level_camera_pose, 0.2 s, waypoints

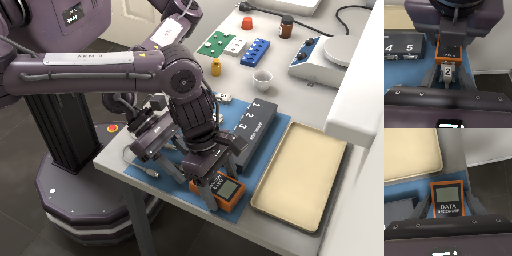R 41 625 432, 28 94 -19, -57 0 -82, 72. L -30 618 483, 66 59 -47, -58 1 -81, 44. Camera 1404, -2 71 70, 100 3 0
R510656358528594481443500418072 L492655371566559453442501419044

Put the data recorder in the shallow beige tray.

R510656358528594480443500418072 L491652372566559453442500419044
